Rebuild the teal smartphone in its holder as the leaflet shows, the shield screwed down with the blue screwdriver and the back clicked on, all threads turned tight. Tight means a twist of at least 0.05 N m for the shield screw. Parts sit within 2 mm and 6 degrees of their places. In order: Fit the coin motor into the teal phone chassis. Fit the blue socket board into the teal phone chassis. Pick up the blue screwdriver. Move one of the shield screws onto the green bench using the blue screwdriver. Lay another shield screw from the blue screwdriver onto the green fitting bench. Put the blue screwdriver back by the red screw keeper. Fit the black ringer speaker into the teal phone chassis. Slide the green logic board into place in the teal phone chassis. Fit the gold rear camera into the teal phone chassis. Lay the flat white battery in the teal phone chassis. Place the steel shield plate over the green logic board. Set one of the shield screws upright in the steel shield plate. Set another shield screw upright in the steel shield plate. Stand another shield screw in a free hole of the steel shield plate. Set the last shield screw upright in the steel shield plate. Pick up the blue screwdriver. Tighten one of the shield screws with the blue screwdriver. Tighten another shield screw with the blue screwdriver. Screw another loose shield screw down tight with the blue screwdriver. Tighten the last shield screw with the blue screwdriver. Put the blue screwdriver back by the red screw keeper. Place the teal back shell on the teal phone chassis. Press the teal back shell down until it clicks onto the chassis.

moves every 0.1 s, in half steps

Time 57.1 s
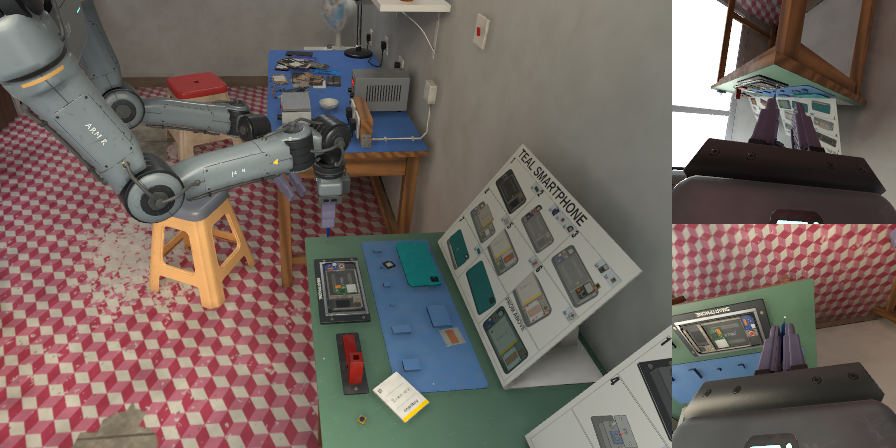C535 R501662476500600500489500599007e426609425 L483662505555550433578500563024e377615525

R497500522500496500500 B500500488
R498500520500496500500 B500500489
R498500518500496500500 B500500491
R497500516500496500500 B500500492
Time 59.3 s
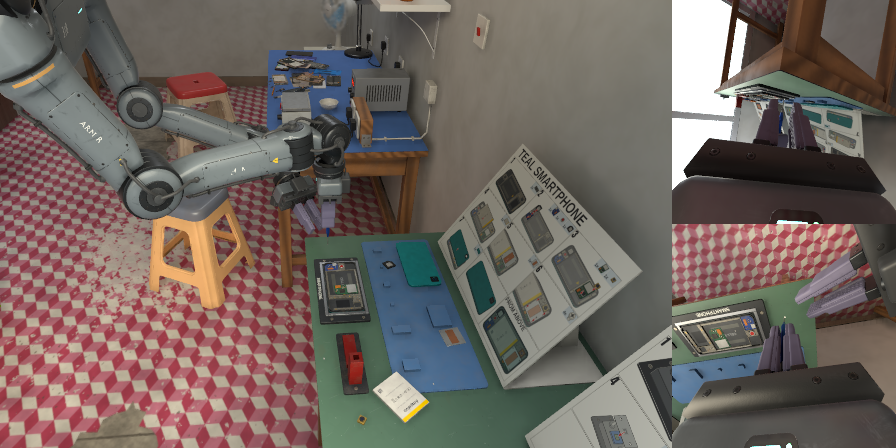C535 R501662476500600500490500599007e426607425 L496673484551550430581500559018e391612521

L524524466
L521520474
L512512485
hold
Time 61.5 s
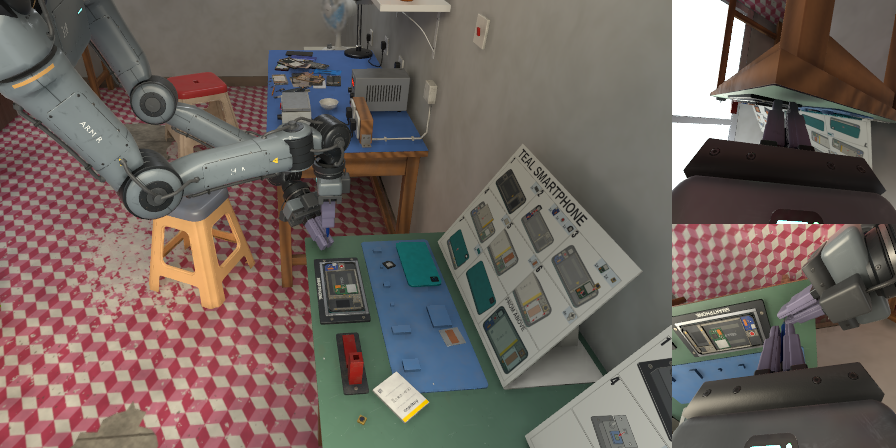C535 R501662476500600500490500599007e426607425 L502678476551550430581500559002e400609520

hold
hold
hold
hold
R500492500
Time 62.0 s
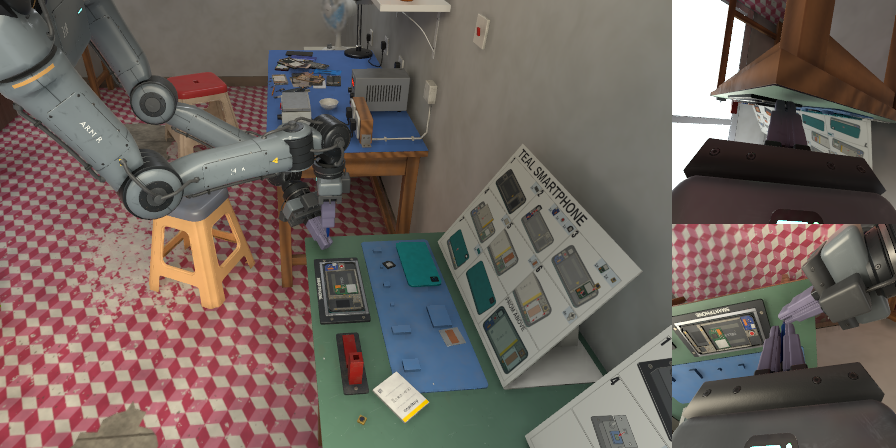C535 R501662476501600500490500599007e426607425 L502678476551550430581500559002e400609520

R500484500
R500480500
R500478500
R500480500
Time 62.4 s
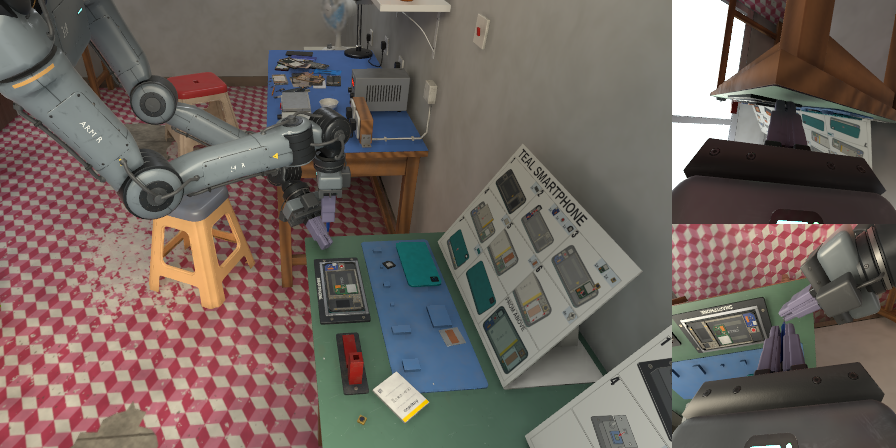C535 R501658476500600500490500599007e426607425 L502678477551550430581500559002e400609520

R500484500
R500490500
hold
hold
hold
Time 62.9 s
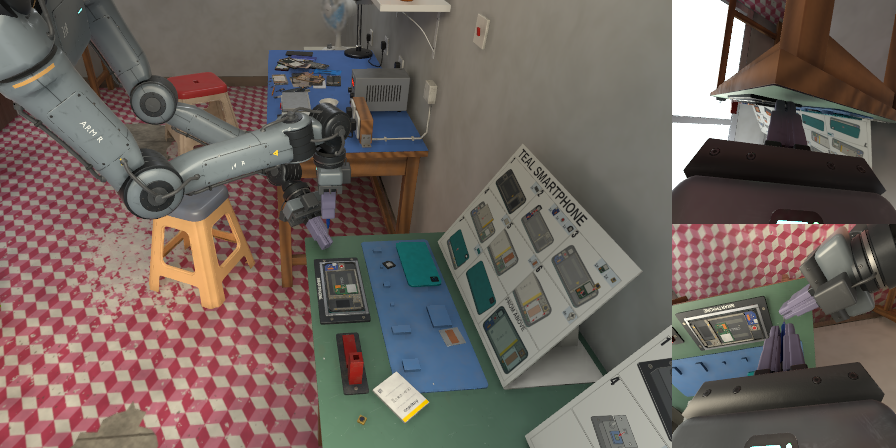C535 R501656476500600500490500599007e426607425 L502678477551550430581500559002e400609520

R504500480 L500494500
R509500457 L500490500501500502500
R513500439 L500492500508500506500
R517500431 L503498501515500512500
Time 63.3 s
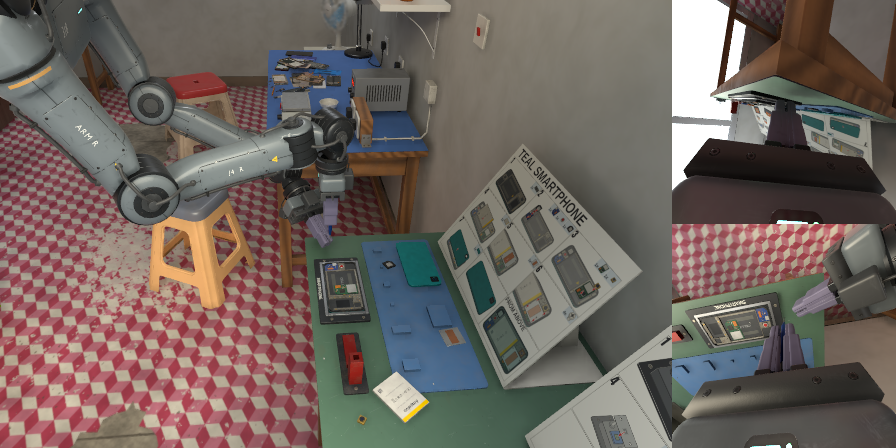C535 R503656468500600500490500599007e425609421 L502677477550553431581500559002e399609519

R517500426 L504502505523500518500
R518500424 L506504506531500521500e500498483
R517500426 L506506506531500523500
R514500430 L504504507531500523500
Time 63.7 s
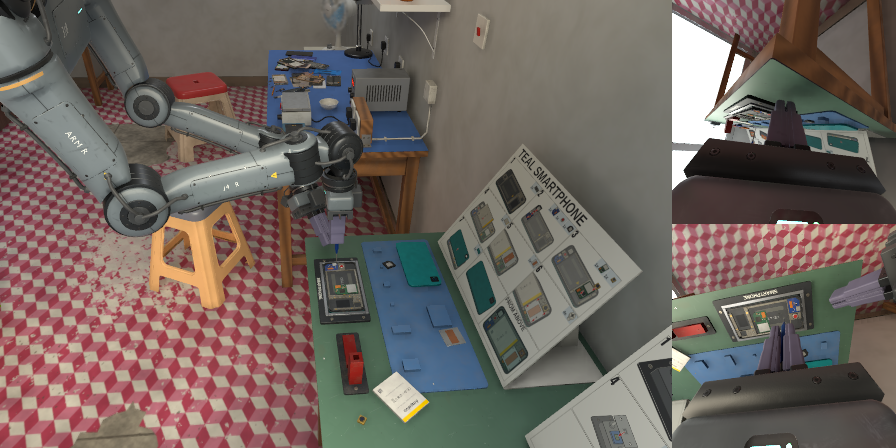C535 R506656451500600500490500599007e423610416 L503678478540573444581500559002e399609516

R513498445 L504504511533500523500
R509500459 L503506509533500523500
R505500477 L503504509531500523500
L503502509532500525500
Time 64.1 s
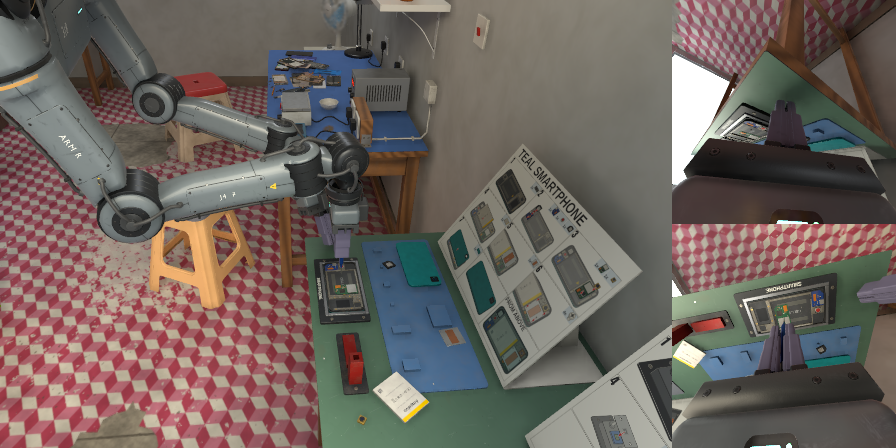C535 R509656442500600500490500599007e423611413 L503679480526590464581500559002e406606516

R501500502 L504502511534500524500
L505500509531500523500
L503500508531500523500
L503502509529500522500
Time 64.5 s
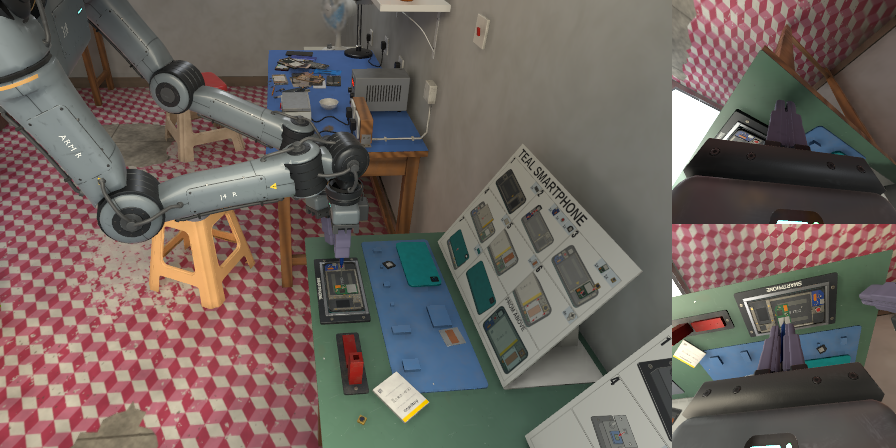C535 R509656442500600500490500599007e423611413 L504679482508599488581500559002e418597514

L502508506517500513500
L499514504
L496514501
L498510501
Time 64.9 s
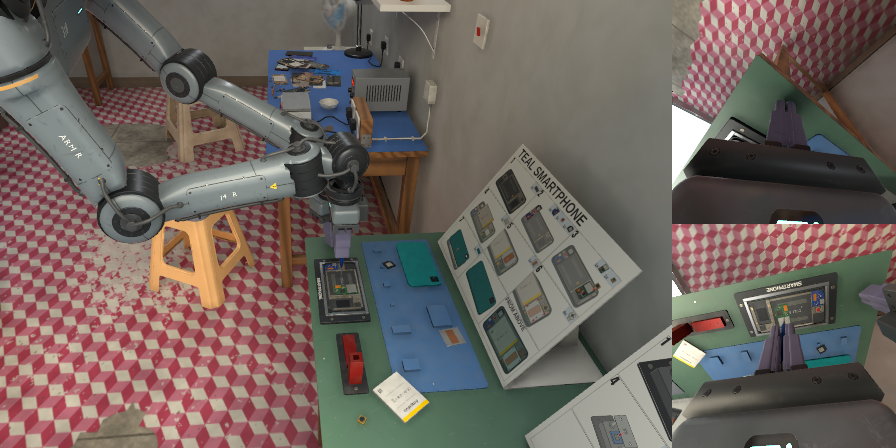C535 R508656442500600500490500599007e423611413 L504682483503600496581500559002e424591512

hold
hold
hold
R500500500500500500506 L499500498500500500513
hold
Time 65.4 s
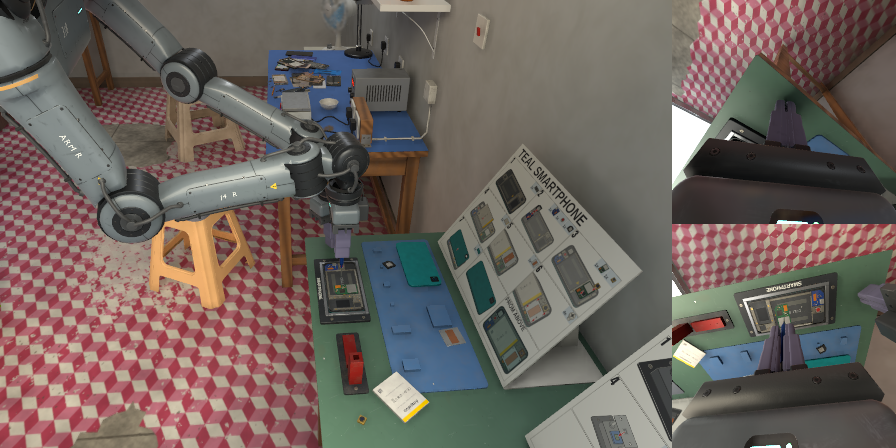C535 R509656442500600500490500599007e423611413 L504682483503600496581500559002e425591511

L500500500
hold
hold
hold
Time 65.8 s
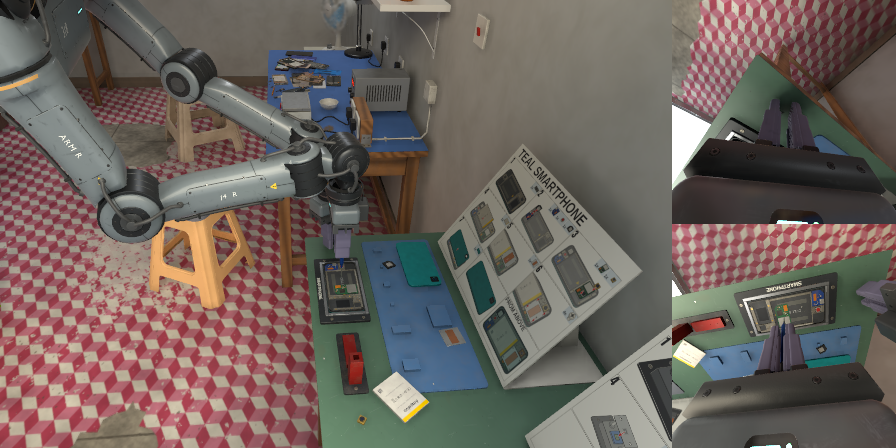C535 R509656442500600500490500599007e423611413 L504682483503600496581500559015e425591511

hold
hold
hold
hold
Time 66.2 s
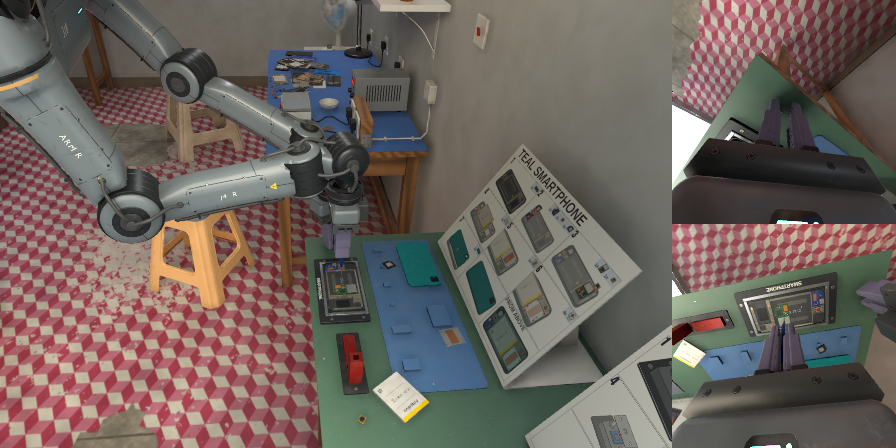C535 R509656442500600500490500599007e423611413 L504682483503600496581500559015e425591511

hold
hold
L500498500500500500503
L499488498499500498500
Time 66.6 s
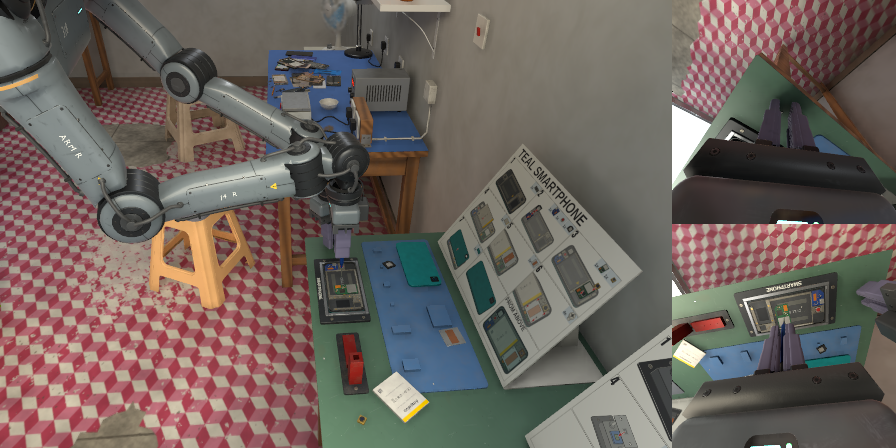C535 R509656442500600500490500599007e423611413 L504682483503600496581500559015e425591512

L497478499497500497500
L492484496483500489500
L492492494469500479500
L488498496466500476500
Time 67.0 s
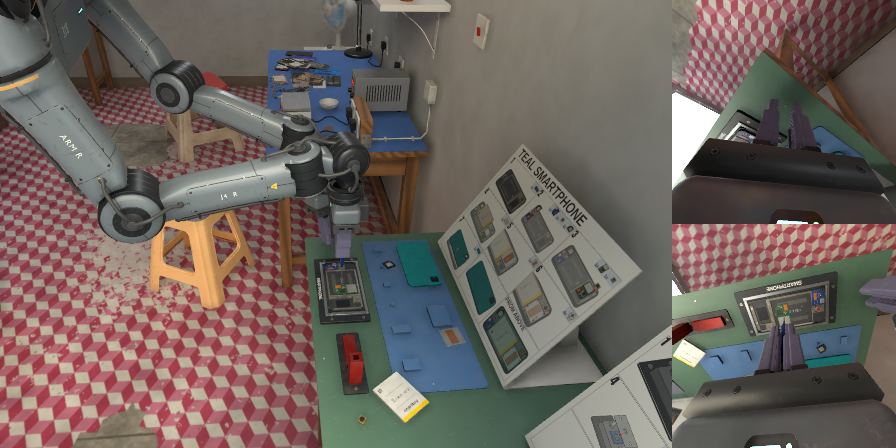C535 R509656442500600500490500599007e423611413 L503678482512598483581500559018e414600515

R499502503 L489498493466500474500
R499506511 L491496492464500474500
R497512522 L490496495464500474500
R497516528 L489496498466500474500
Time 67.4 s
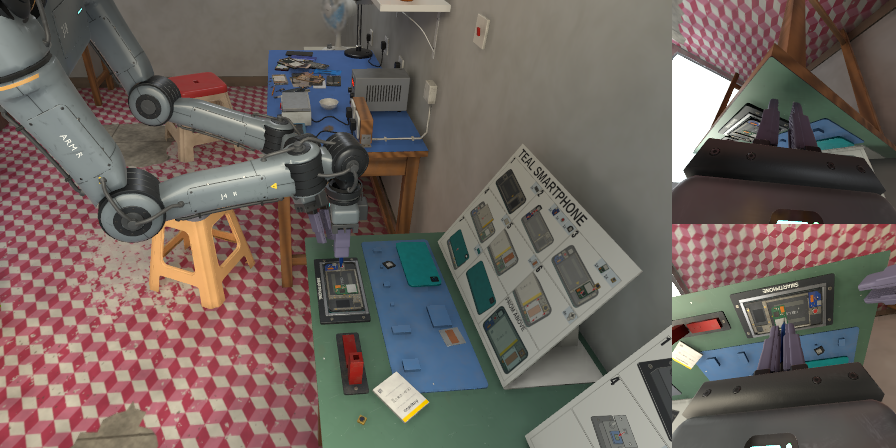C535 R508658444500600500490500599007e423611414 L501677481530586458581500559018e401608516

R496516527 L488496496466500474500
R498514526 L487494494464500474500
R498514524 L487492494464500474500
R499512515 L488492496466500476500
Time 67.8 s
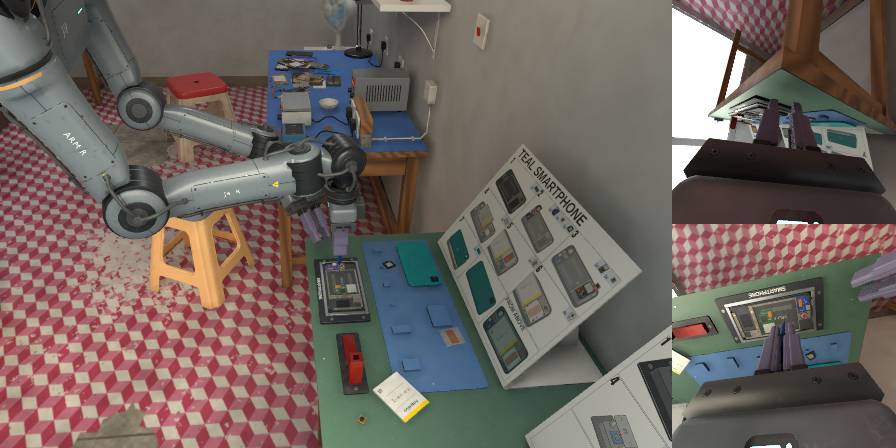C535 R508661450500600500490500599007e424610416 L498676480545564438581500559018e393611517

R499510504 L490494497471500478500
R500508500 L495496498483500487500
R500508500
R500506500
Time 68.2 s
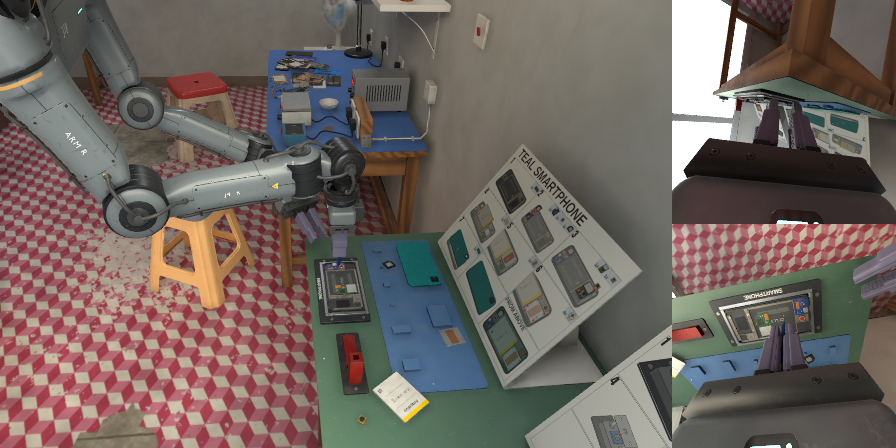C535 R507663451500600500490500599007e424610416 L497675479551550430581500559018e393611518

hold
hold
hold
hold
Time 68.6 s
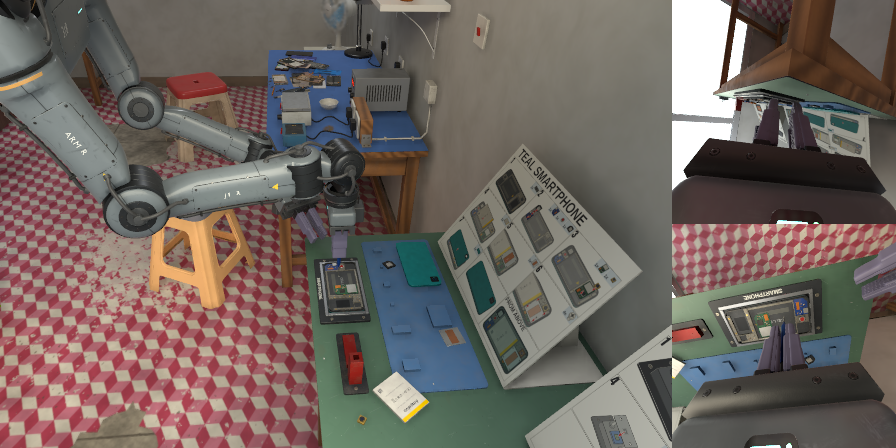C535 R507664451500600500490500599007e424610416 L497675479551550430581500559018e393611518

hold
hold
hold
hold
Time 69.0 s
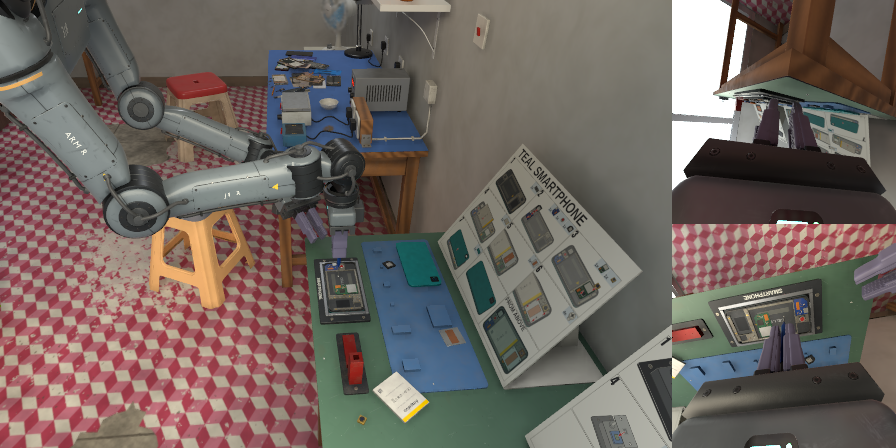C535 R507664451500600500490500599007e424610416 L497675479551550430581500559018e393611518

hold
hold
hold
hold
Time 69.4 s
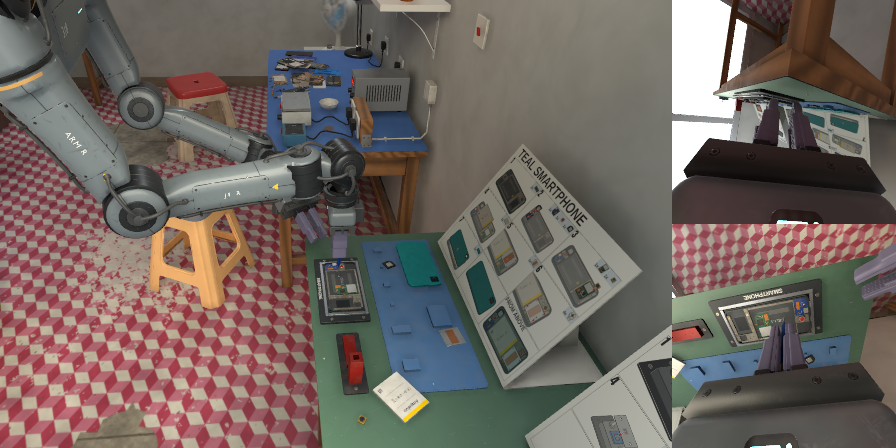C535 R507664451500600500490500599007e424610416 L497675479551550430581500559018e393611518

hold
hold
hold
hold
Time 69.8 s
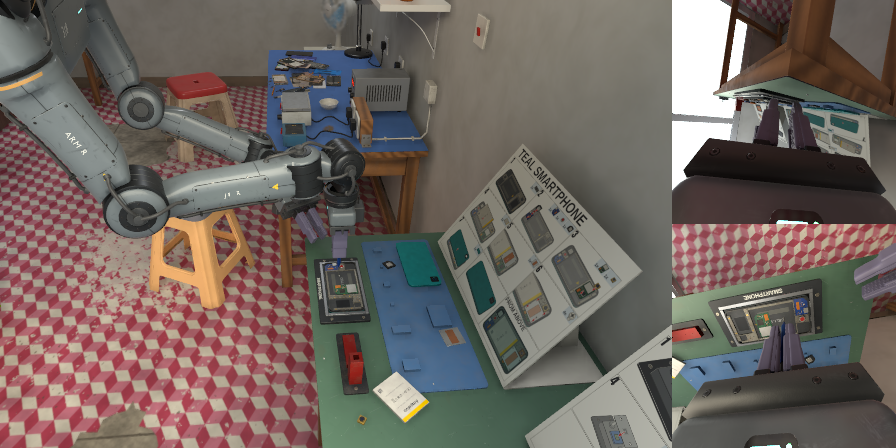C535 R508664451500600500490500599007e424610416 L497675479551550430581500559018e393611518

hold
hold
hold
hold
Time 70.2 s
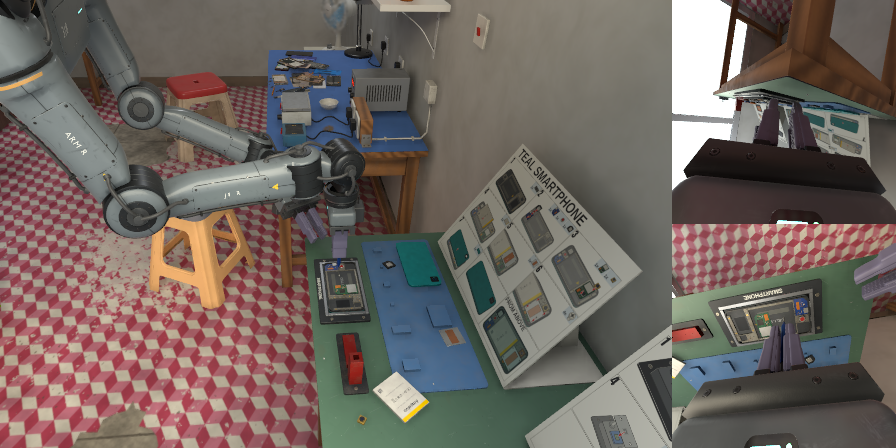C535 R507664451500600500490500599007e424610416 L497675479551550430581500559018e393611518

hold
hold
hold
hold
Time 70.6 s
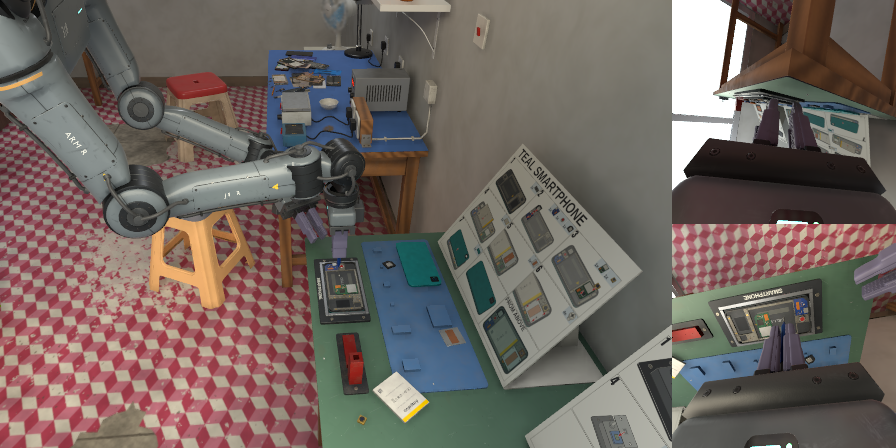C535 R507664451500600500490500599007e424610416 L497675479551550430581500559018e393611518

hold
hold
R500494500
R500486500
R500484500
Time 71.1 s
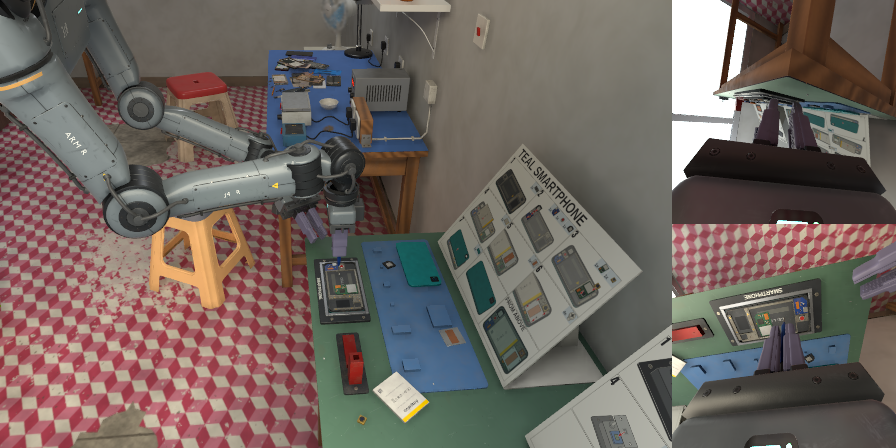C535 R507662451500600500490500599007e424610416 L497675479551550430581500559018e393611518

R500484500
hold
hold
R500500500
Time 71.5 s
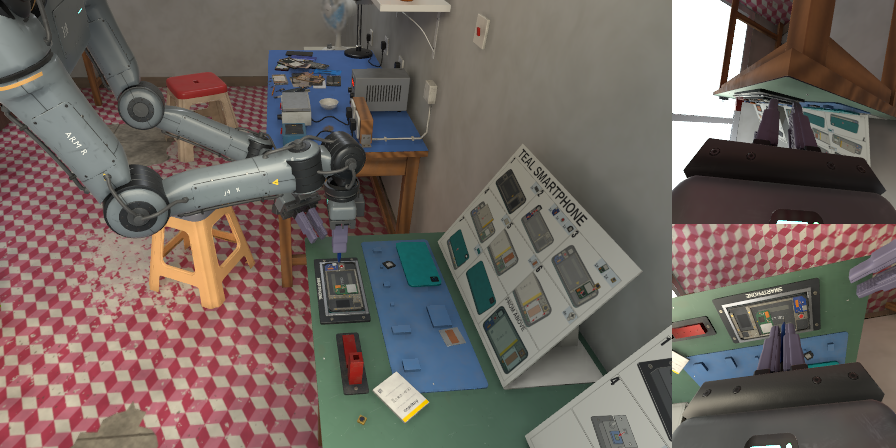C535 R508660451500600500490500599007e424610416 L497675479551550430581500559018e393611518

hold
hold
R495500516
R490500533
R486500541
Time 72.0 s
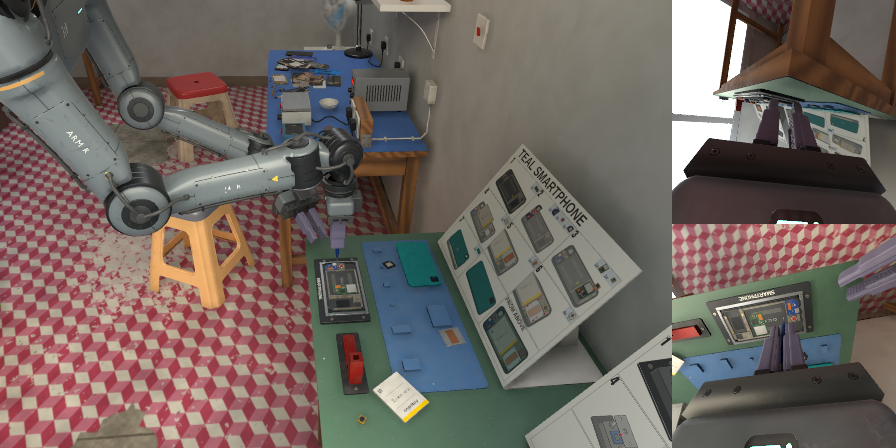C535 R506660456500600500490500599007e424610417 L497675479551550430581500559018e393611518

R486500539
R486500539
R488500538
R488500540
